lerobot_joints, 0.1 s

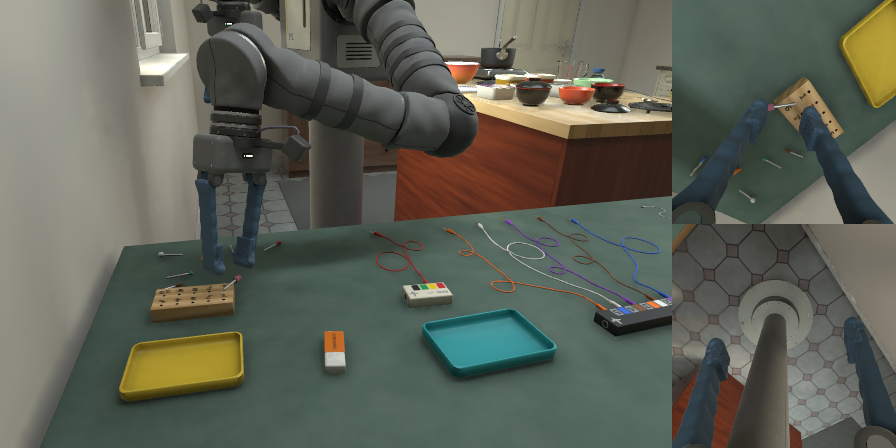R joints 109 -11 -96 102 -100 91 -148, 290 178 210, 0 0 -100, 78 -62 0, 124. L joints -7 53 20 109 92 -127 -12, 403 582 56, 16 16 -98, 83 51 21, 36. Camera 486 1138 336, -36 -85 -39, -92 39 1
{"right_j1.pos": 109.2, "right_j2.pos": -11.4, "right_j3.pos": -96.5, "right_j4.pos": 101.8, "right_j5.pos": -100.3, "right_j6.pos": 91.2, "right_j7.pos": -148.3, "right_grip.pos": 100, "left_j1.pos": -6.7, "left_j2.pos": 52.9, "left_j3.pos": 19.6, "left_j4.pos": 109.0, "left_j5.pos": 91.8, "left_j6.pos": -126.7, "left_j7.pos": -11.9, "left_grip.pos": 29}

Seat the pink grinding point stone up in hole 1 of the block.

{"right_j1.pos": 109.2, "right_j2.pos": -11.4, "right_j3.pos": -96.5, "right_j4.pos": 101.8, "right_j5.pos": -100.3, "right_j6.pos": 91.2, "right_j7.pos": -148.3, "right_grip.pos": 100, "left_j1.pos": -15.0, "left_j2.pos": 46.0, "left_j3.pos": 23.8, "left_j4.pos": 120.1, "left_j5.pos": 70.5, "left_j6.pos": -116.3, "left_j7.pos": -40.0, "left_grip.pos": 13}
